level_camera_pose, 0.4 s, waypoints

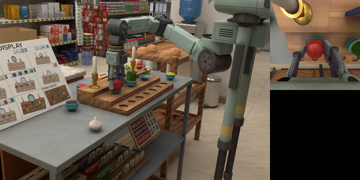R -65 388 1247, 1 100 0, 50 0 87, 53. Base. Camera 475, 2 31 95, 100 -5 0
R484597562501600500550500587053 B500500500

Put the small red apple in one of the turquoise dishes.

R484597562501600500550500587063
